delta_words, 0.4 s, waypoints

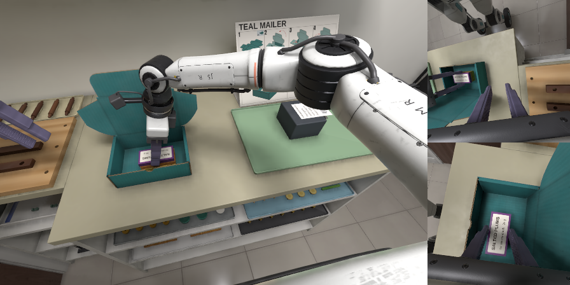R -176 455 338, -25 97 -5, -21 0 98, 52. L -417 332 290, 33 94 7, -92 34 -21, 34. Base. Head -12 50. Camera 1345, 0 77 64, 100 0 0

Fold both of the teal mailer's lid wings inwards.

R right 2 up 49 ccw 1 open 13 L right 0 B500500500 E501500
